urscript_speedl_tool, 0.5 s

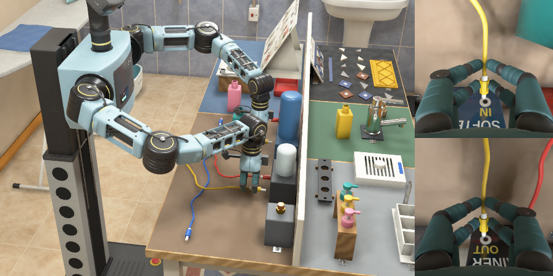R 132 1083 1454, 0 100 0, 17 0 99, 2, tips 18 -10 129, 19 8 129, -19 12 130, -19 -12 129. L 180 1084 1738, 0 100 0, 17 0 99, 2, tips 19 10 127, 19 -8 127, -19 -11 129, -19 13 129. Base. Camera 1136, 0 53 85, 100 0 0

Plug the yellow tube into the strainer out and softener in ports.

speedl(in_tool([-0.038, 0.005, 0.003, 0.00, -0.07, -0.04]), a=5) # right
rq_move(255) # right
set_thumb([0.000, 0.000, 0.000]) # right
set_index([0.000, 0.000, 0.000]) # right
set_middle([0.000, 0.000, 0.000]) # right
set_ring([0.000, 0.000, 0.000]) # right
speedl(in_tool([-0.039, 0.004, 0.007, 0.01, -0.06, -0.04]), a=5) # left
rq_move(255) # left
set_thumb([0.000, 0.000, 0.000]) # left
set_index([0.000, 0.000, 0.000]) # left
set_middle([0.000, 0.000, 0.000]) # left
set_ring([0.000, 0.000, 0.000]) # left
set_base([0.000, 0.000, 0.000])
